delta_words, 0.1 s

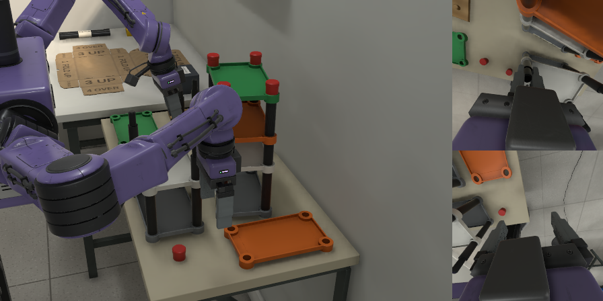R -14 600 855, 0 100 0, 32 0 -95, 94. L -125 585 1256, 20 98 8, 39 0 -92, 17. Base. Camera 821, 1 49 87, 100 -1 0

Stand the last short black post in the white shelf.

R right 0 L down 1 tipaway 0 close 17 B500500500
